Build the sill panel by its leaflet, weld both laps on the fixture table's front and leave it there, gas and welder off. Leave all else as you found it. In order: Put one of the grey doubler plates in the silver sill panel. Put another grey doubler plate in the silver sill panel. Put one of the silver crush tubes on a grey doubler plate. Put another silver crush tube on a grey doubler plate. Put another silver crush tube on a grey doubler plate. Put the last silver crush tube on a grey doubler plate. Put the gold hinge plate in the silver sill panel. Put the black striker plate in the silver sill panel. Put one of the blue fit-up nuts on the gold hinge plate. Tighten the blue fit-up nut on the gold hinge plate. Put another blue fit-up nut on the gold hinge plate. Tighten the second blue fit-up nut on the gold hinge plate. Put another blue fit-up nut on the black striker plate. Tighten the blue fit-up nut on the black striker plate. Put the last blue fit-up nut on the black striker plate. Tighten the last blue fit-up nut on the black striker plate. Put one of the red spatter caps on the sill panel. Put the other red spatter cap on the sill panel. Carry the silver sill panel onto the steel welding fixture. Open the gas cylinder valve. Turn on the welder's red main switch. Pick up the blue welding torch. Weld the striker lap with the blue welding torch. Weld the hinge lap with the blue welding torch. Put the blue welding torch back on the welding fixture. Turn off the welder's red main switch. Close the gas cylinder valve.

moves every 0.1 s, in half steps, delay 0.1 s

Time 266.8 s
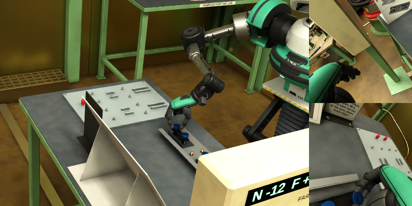C530 R547746645500600501403500526017t515530624i524564625m506561624r490543556l478542551e559692723 L674700535500600501578499562096t515512623i521394624m504394625r487393622l472396602e733710592

hold
R499498494498478501500t504508498i499495498m500498499
R499498494498452501500t501502500i500499500m500499500
R498498494498422501500t500499500i500501500m500501500e493466566
R498498494497402499500t500499500i500501500m500502500
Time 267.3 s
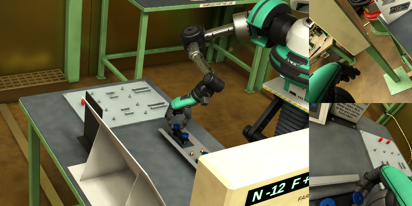C530 R547746645500600501401500513018t515530624i523565625m506561624r490543556l478542551e559691726 L674700535500600501578499562096t515512623i521394624m504394625r487393622l472396602e733710592

R500498496497390499500t500498500i500502500m500502500
R502500499498386501500t500498500i500503500m500502500
R501500502498388501500e509456572
R499500503499392498500
R498498501497402499500
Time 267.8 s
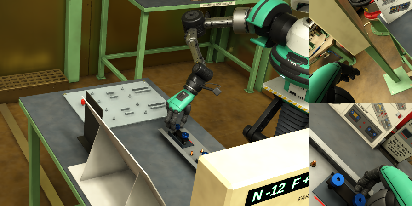C530 R547747644500600501429501429025t515526624i523568625m506565624r490543556l478542551e560681745 L674700535500600501578499562096t515512623i521394624m504394625r487393622l472396602e733710592

R498498501497412499500i500501500r500499501l500500501e499472513
R498498501497418499500t500499500m500502500r500498504l500500503
R498498501499420498500r500499504l500499503
R500498500499420498500r500500503
R499498498499416498500m501501501r500500503l500500502
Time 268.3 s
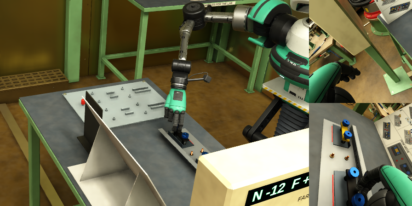C530 R547747645500600501499501400027t515526624i523569625m506567624r490541559l478541554e560675748 L674700535500600501578499562096t515512623i521394624m504394625r487393622l472396602e733710592

R500498500499406498500r500500503l500500502
R502500499499396498500m500501501r500500503
R502500499499388498500l501498503e486516410
R502500499500386500500t500503500i500496500m500496500r500499504l501498504
R500498500500386500500t500504500i500495500m500495500r500499503l501499503
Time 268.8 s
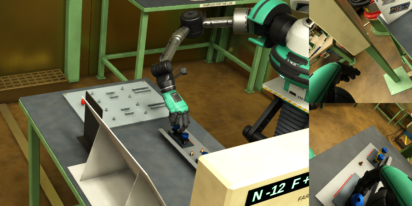C530 R547747645500600500573500431028t515525624i523569625m506568625r490541563l478540557e556679734 L674700535500600501578499562096t515512623i521394624m504394625r487393622l472396602e733710592

R500500500500394500500t500504500i500495500m500495500
R502498499502416499500t500502500i500500499m500500499e503496416
R502498499503450501500t500506498i500499499m500499499r500500499l500500499
R501498502503498503500t500511497i499497499m500497498r500500497l500500497
R499500503503540501500t501513496i499495499m500495498l501500497
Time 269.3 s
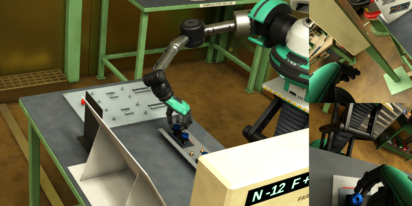C530 R547746644501600499600499501022t516528624i523564625m506564625r490540566l479539559e556680713 L674700535500600501578499562096t515512623i521394624m504394625r487393622l472396602e733710592

R502500504503578501500t501513497i499494499m500495499r500500497
R502500504500602500500r500500497l501501498e499496598
R502500504500614500500l501500498
R503500503500614500500t504513497r500500497l500500498
R503500501500612500500l500500498
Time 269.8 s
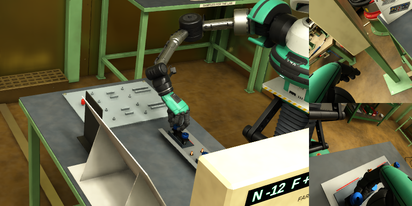C530 R546746644500600500581500441017t513530624i523563625m506560624r490540561l479540555e556679730 L674700535500600501578499562096t515512623i521394624m504394625r487393622l472396602e733710592

R503500501500608500500r500501497l500500498e514476574
R504500500500598500500
R504500500498588501500t505512496r500501498l500501498
R506502499498582501500
R506500499498580501500
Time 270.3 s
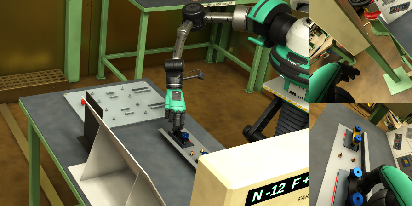C530 R546746645500600501507501400017t513530624i523563625m506560624r490541558l479540552e559675747 L674700535500600501578499562096t515512623i521394624m504394625r487393622l472396602e733710592

R506500499500582500500t505512497r499501499l500501499
R506500498500588500500
R506500498498598501500
R505500496498606501500
R505500496498612501500t506512497i499494498m500496498r500501499
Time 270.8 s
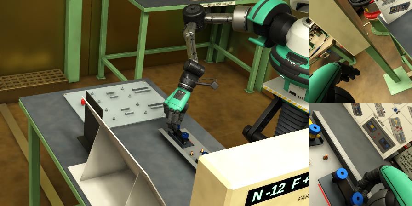C530 R546746645501600501438501422017t514530624i523563625m506561624r490542556l478541551e560678747 L674700535500600501578499562096t515512623i521394624m504394625r487393622l472396602e733710592

R504500494501614502500e487540410
R504500494501614502500
R504498494501602502500
R504498494501578502500
R501498493501550502500
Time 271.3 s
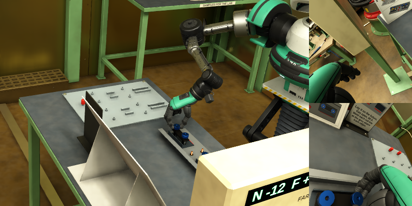C530 R547746645501600500400501504017t514530624i523563625m506560624r490543556l478541551e558687728 L674700535500600501578499562096t515512623i521394624m504394625r487393622l472396602e733710592

R501498493501524502500
hold
R499498494498502501500
Rt507511497
R499498494498498501500t505509498i500494499m499497499
